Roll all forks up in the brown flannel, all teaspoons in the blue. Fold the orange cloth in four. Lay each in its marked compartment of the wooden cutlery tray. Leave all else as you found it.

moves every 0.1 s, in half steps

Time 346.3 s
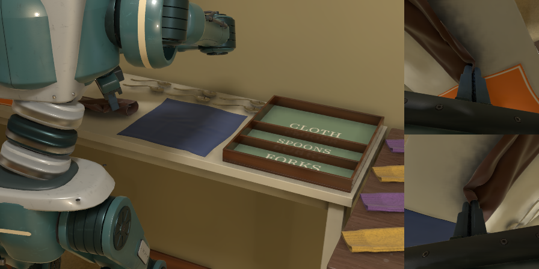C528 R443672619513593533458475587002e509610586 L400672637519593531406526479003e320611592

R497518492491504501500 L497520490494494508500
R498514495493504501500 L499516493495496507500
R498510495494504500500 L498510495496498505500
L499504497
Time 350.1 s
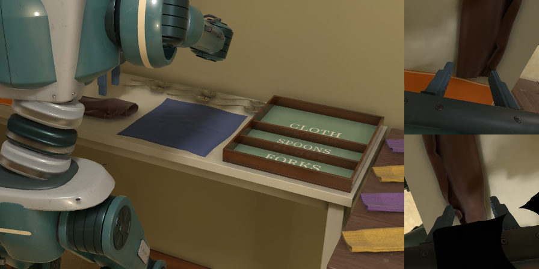C528 R439663629491600505537499593060e507613586 L408664642500600501459501409060e342613605

R499500502499504502500 L502500501498496499500
hold
hold
hold
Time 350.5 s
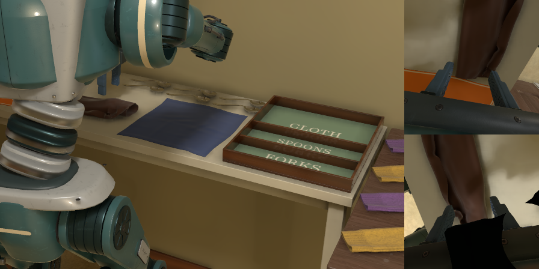C528 R439663629491599505539499592060e507614586 L409664642500600500461500408060e343613605

R505498509501500498493
R512498518502502496486
R518496531502504496500
R525494540500504494489
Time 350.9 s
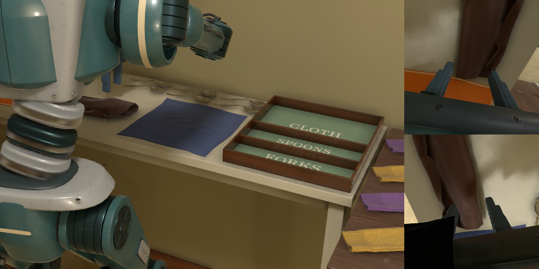C528 R441662633493600505540498591046e506612586 L409664642500600500461500408060e343613605

R527494546501502492500
R529496546503502493495
R532500550505504493500
R534504553505504493495
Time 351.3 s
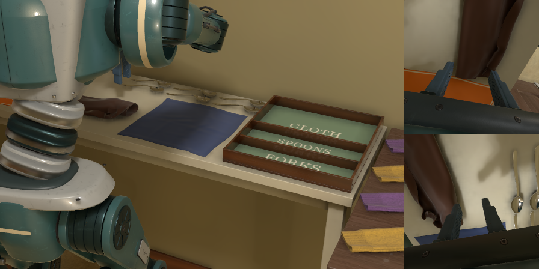C528 R446661642498600507542495591035e504609589 L409664642500600500461500408060e343613605

R537508558505502493500
R540510562505500493495
R538512561505502493500
R534512555505502493495
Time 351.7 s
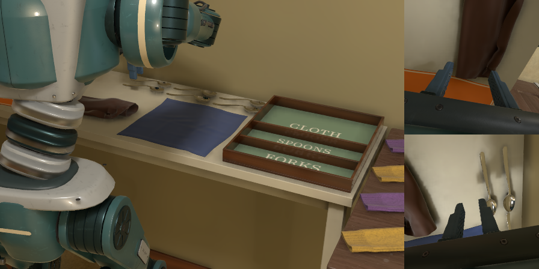C528 R456664657503599510543489590025e499606591 L409664642500600500461500408060e343613605

R525510540504500495500
R517506527503500497500
R508502512
R503500503
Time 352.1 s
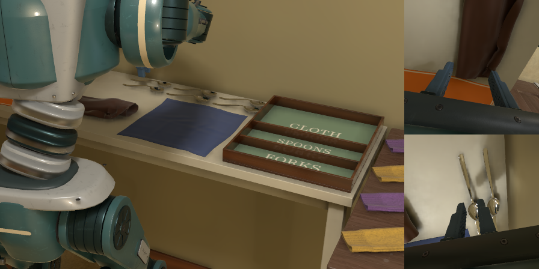C528 R460665663506599512543487589020e495605592 L409664642500600500461500408060e343613605

hold
hold
R500506500
R501512503
R501518503
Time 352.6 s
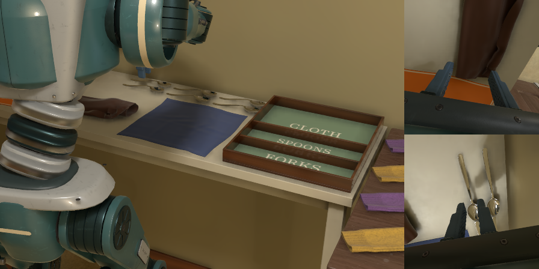C528 R460667664506599512543486589020e495605592 L409664642500600500461500408060e343613605

R499522502
R499520502
R499514502
hold
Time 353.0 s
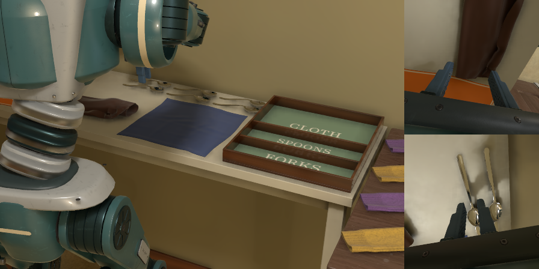C528 R460671664506599512543486589020e493607592 L409664642500600500461500408060e343613605

hold
hold
R502504501
R499512502
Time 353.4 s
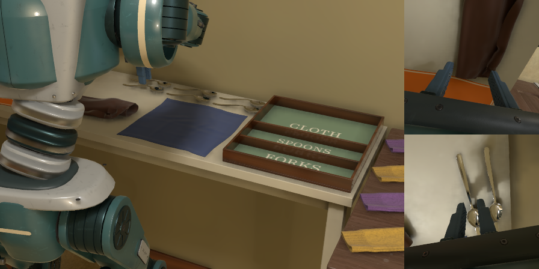C528 R460672664506599512543486589020e493607592 L409664642500600500461500408060e343613605

R497518501
R497520501
R498518499
R500512500
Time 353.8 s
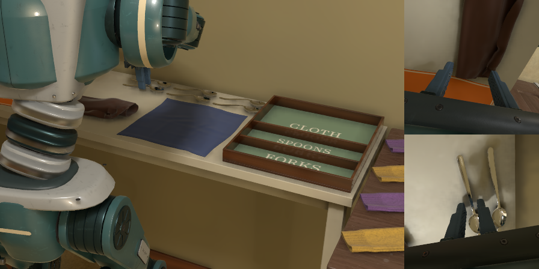C528 R460676664506599512543486589020e490609591 L409664642500600500461500408060e343613605

R500506500
hold
hold
R501500503500500500496
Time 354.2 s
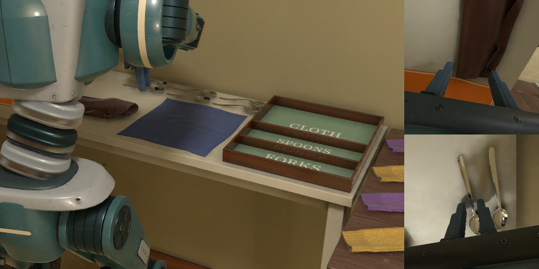C528 R460676664506599512543486589020e490609591 L409664642500600500461500408060e343613605

hold
R500498500500500500496
R500500500500500500496
R500500500500500500496
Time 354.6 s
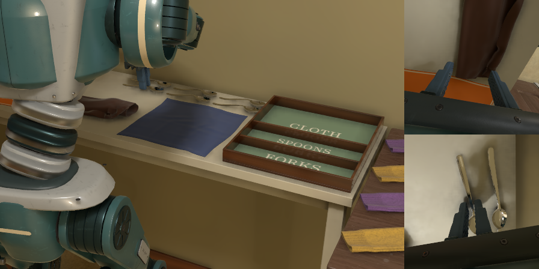C528 R460676664506599512543486589010e490609591 L409664642500600500461500408060e343613605

R500500500500500500497
R500500500500500500497
hold
R500500500500500500497
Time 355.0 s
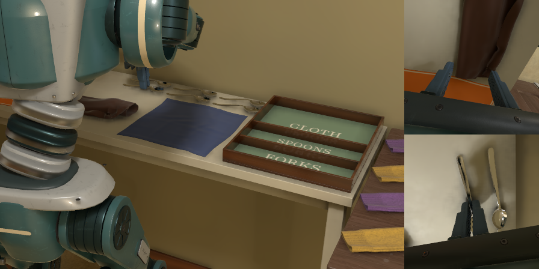C528 R460676664506599512543486589005e490609591 L409664642500600500461500408060e343613605

hold
hold
R500500500500500500505
hold
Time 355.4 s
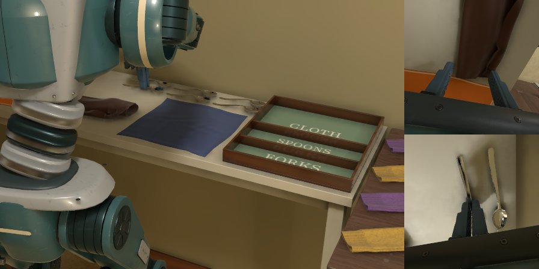C528 R460676664506599512543486589004e490609591 L409664642500600500461500408060e343613605

hold
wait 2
R501486498
R502472496e520486504
R500462494e524482504
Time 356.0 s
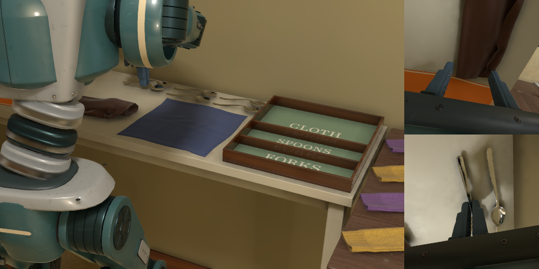C528 R460673664506599513543486589005e492607592 L409664642500600500461500408060e343613605

R501464487e525488502
R509470478e539494494
R517478464
R528484442
